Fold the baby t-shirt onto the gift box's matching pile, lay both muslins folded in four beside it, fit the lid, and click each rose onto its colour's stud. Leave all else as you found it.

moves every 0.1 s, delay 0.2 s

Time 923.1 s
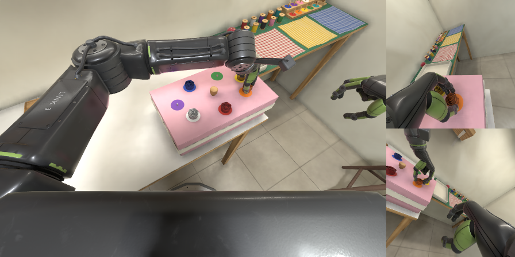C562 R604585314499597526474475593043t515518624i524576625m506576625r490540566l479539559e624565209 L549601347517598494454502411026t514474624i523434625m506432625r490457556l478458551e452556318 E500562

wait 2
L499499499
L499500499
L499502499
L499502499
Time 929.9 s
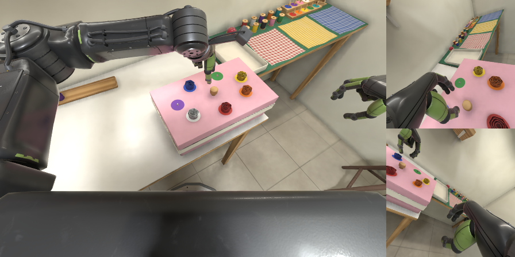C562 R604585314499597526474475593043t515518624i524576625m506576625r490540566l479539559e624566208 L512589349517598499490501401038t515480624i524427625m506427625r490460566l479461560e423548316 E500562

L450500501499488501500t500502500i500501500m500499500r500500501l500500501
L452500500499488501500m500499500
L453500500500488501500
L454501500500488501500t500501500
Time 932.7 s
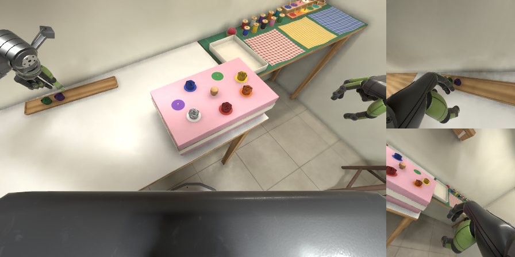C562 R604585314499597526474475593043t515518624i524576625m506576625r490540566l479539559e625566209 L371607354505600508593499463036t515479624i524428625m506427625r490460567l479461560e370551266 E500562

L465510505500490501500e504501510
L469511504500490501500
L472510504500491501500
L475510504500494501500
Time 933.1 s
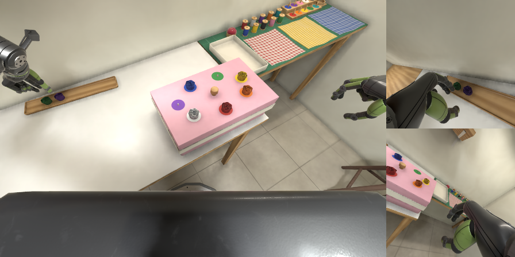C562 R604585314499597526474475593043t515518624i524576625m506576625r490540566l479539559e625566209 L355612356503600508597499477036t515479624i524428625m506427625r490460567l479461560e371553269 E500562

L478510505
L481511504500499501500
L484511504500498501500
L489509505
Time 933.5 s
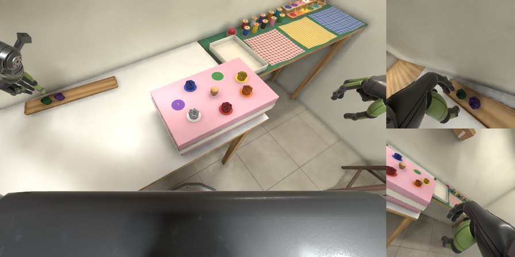C562 R604585314499597526474475593043t515518624i524576625m506576625r490540566l479539559e625566209 L343617358502600508599499486036t515479624i524428625m506427625r490460567l479461560e373555274 E500562

L492509504501499500500
L495507503501499500500
L497505502
L499502501500499501500
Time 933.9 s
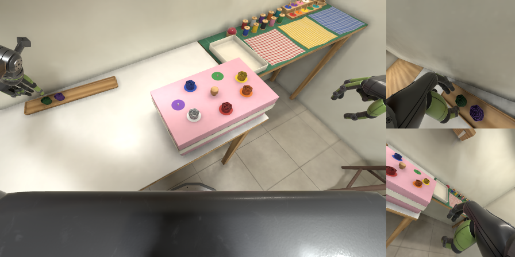C562 R604585314499597526474475593043t515518624i524576625m506576625r490540566l479539559e625566209 L338622360502600508599499488036t515479624i524428625m506427625r490460567l479461560e376557278 E500562

hold
hold
hold
hold
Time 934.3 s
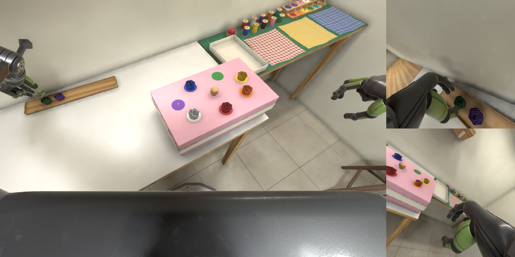C562 R604585314499597526474475593043t515518624i524576625m506576625r490540566l479539559e625566209 L337624360501600509599500489036t515479624i524428625m506427625r490460567l479461560e377558279 E500562

L501499500
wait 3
L501503501
L501506501
L501509501
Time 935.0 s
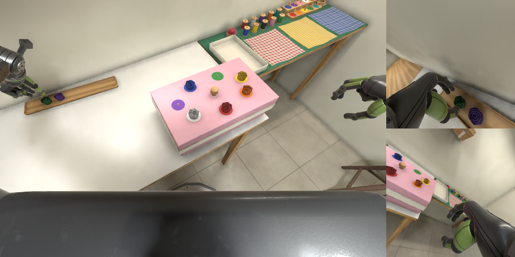C562 R604585314499597526474475593043t515518624i524576625m506576625r490540566l479539559e625566209 L337624361501600509599500489036t515479624i524428625m506427625r490460567l479461560e377558279 E500562

L501511502
L501511501
L500509500
L501505500
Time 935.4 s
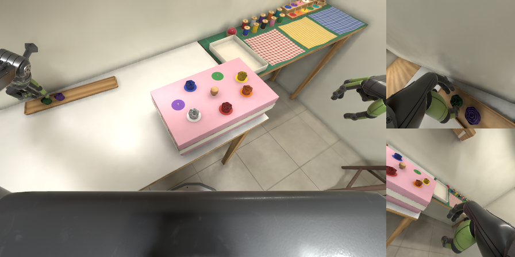C562 R604585314499597526474475593043t515518624i524576625m506576625r490540566l479539559e625566209 L338628361501600508599500489036t515479624i524428625m506427625r490460567l479461560e378560281 E500562

hold
L500499499
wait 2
L500501499
L500503499
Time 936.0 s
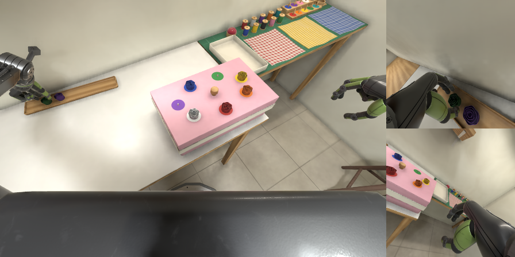C562 R604585314499597526474475593043t515518624i524576625m506576625r490540566l479539559e625566209 L338631361501600509599500489036t515479624i524428625m506427625r490460567l479461560e379561282 E500562

L500504499
L500504500
L500504500
L500503500
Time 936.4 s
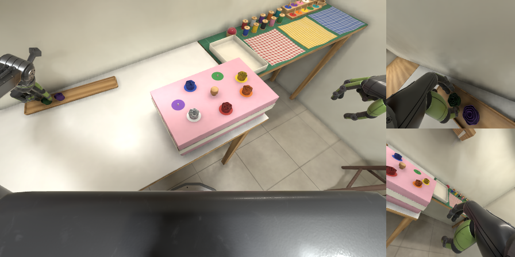C562 R604585314499597526474475593043t515518624i524576625m506576625r490540566l479539559e625566209 L337632361501600508599500489036t515479624i524428625m506427625r490460567l479461560e379562282 E500562

hold
hold
L500499499
hold
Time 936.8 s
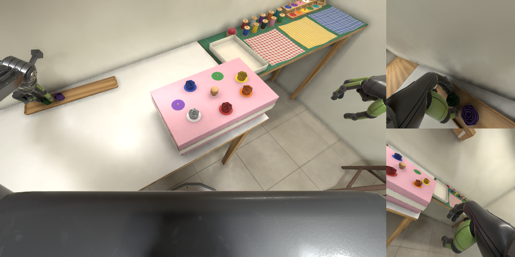C562 R604585314499597526474475593043t515518624i524576625m506576625r490540566l479539559e625566209 L337634361501600509599500489036t515479624i524428625m506427625r490460567l479461560e380563282 E500562

Lt500495500i500504500m500504500
hold
Li500504500m500504500
Lt500499500i500499500m499500500
Lt501489497i499504499m500504498r500500498l500499498
Lt502479494i499509498m500509497r500500497l501500497
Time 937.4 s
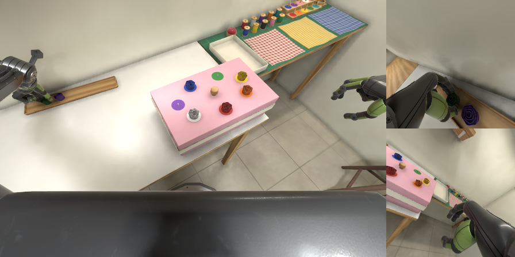C562 R604585314499597526474475593043t515518624i524576625m506576625r490540566l479539559e625566209 L337634361501600509599500489030t515476624i524431625m506430625r490460567l479461560e380563282 E500562

Lt502473491i498514496m500513495r500500497l501500497
Lr500500497l501500497
Lm499514495r500500497
Lr500500497l500500498
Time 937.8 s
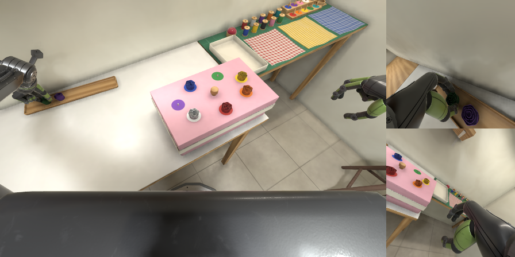C562 R604585314499597526474475593043t515518624i524576625m506576625r490540566l479539559e625566209 L337634361501600509599500489026t515473624i524432625m506431625r490460564l479461557e380563282 E500562

Lr500500497l500500498
Ll500499498
Lr500499497l500499498
hold
Ll500499498
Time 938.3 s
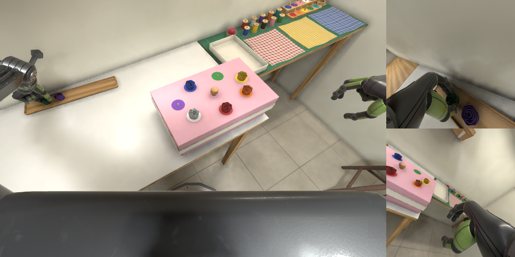C562 R604585314499597526474475593043t515518624i524576625m506576625r490540566l479539559e625566209 L337634361501600509599500489026t515473624i523432625m506431624r490460560l479460554e380563282 E500562

Lr500499499
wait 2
L500496500r499499499l500499499
L500492500
L501488499
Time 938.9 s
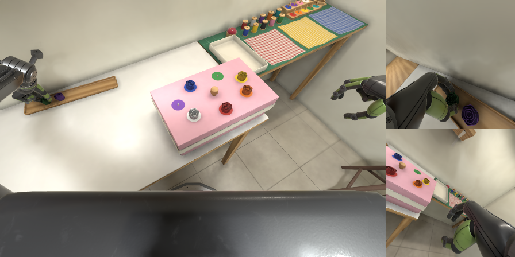C562 R604585314499597526474475593043t515518624i524576625m506576625r490540566l479539559e625566209 L337634361501600509599500489026t515473624i523432625m506431624r490459557l478459551e380563282 E500562

L502486497
L504485495e493489493
L506483494
L509481494500501499500
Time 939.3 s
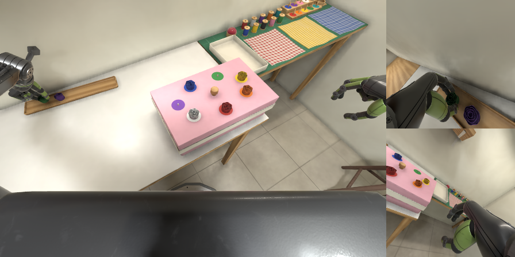C562 R604585314499597526474475593043t515518624i524576625m506576625r490540566l479539559e625566209 L338630361501600509599500489026t515473624i523432625m506431624r490458556l478458551e378561281 E500562

L512479493500502499500
L516477495500504500500
L520476496500506500500
L525477497499507500500
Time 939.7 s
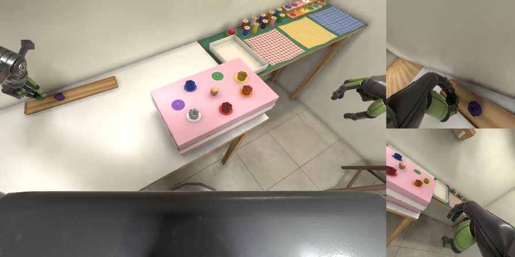C562 R604585314499597526474475593043t515518624i524576625m506576625r490540566l479539559e625566209 L341622358501600509599500488026t515473624i523432625m506431624r490458556l478458551e375556276 E500562

L529478498499507500500
L535479500500510499500
L538479500500513499500
L542480501500515499500
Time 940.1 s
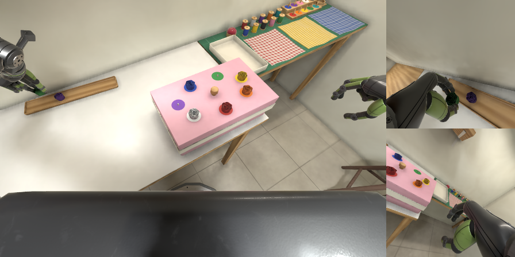C562 R604585314499597526474475593043t515518624i524576625m506576625r490540566l479539559e625566209 L351612357501600508598501479026t515473624i523432625m506431624r490458556l478458551e372553271 E500562

L543482501500515500500
L545482502500515500500e500493502
L545483503499514499500
L545485503499513499500
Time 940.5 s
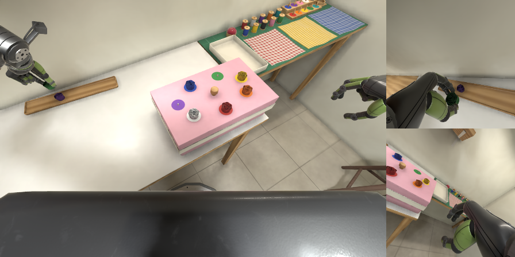C562 R604585314499597526474475593043t515518624i524576625m506576625r490540566l479539559e625566209 L369604357503600508591500459026t515473624i523432625m506431624r490458556l478458551e370551268 E500562

L545487503500513499500
L545487504500514500500
L545487504500515500500
L545489504500514499500
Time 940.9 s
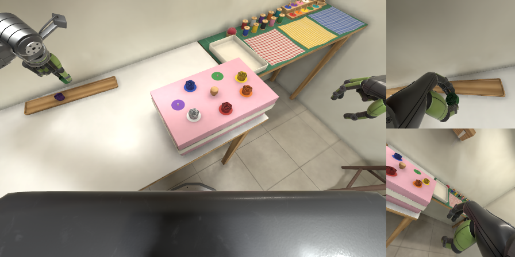C562 R604585314499597526474475593043t515518624i524576625m506576625r490540566l479539559e625566209 L388597358505600507581500441026t515473624i523432625m506431624r490458556l478458551e371549270 E500562

L545490504500514499500e507496515
L544491505500514500500t501475492r500499500e509494518
L545491505500514500500
L545492504500513499500
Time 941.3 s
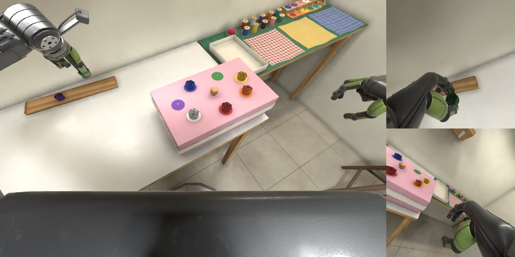C562 R604585314499597526474475593043t515518624i524576625m506576625r490540566l479539559e625566209 L408593360506600506567500426026t515473624i523432625m506431624r490458556l478458551e374548276 E500562

L547492504500514499500
L547494504500514500500
L547495504500515500500
L546496504500515499500e518498522
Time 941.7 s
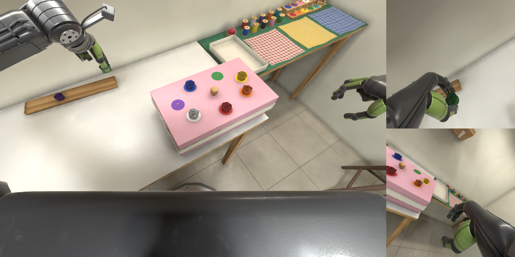C562 R604585314499597526474475593043t515518624i524576625m506576625r490540566l479539559e625566209 L428589361508600504550500413026t514473624i523433625m506431624r490457556l478458550e379547285 E500562

L545496504500514499500e518496519
L546496503500514500500e520498521
L547497503500515500500e522499521
L546498503500515499500e522499519
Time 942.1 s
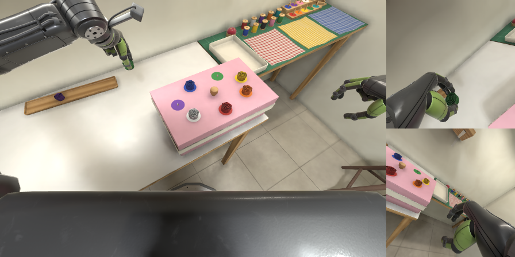C562 R604585314499597526474475593043t515518624i524576625m506576625r490540566l479539559e625566209 L448588363508600502530500405026t514473624i523433625m506431624r490457556l478458550e387547294 E500562

L545498503501514499500e524499519
L545499502501514500500e526501519
L545499502500514500500e528499518
L545500502500513499500
